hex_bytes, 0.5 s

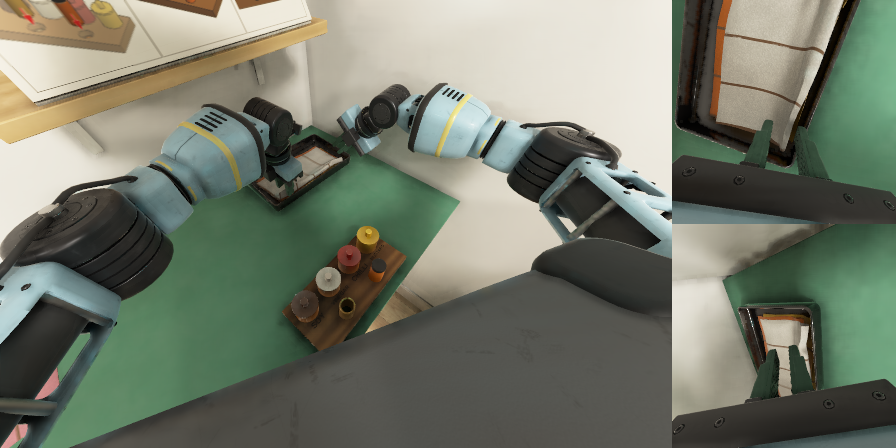R 10 401 569, -51 76 41, 58 65 -49, 14. L -139 437 439, -6 98 17, 76 15 -63, 29. Base. Head -19 54. Camera 483, 0 81 58, 100 0 0

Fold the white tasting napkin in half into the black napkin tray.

800800800800800800DF47F77EC802800800800BCE800800800800800
